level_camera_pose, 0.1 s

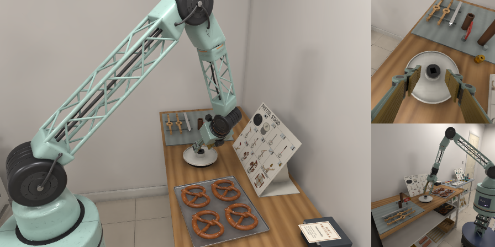R 76 766 1188, -25 77 58, 92 -1 40, 66. Base. Camera 862, -1 47 88, 100 2 0
R519691547475577558592499540066 B500500500

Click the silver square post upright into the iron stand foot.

R512685552476578558593500538038
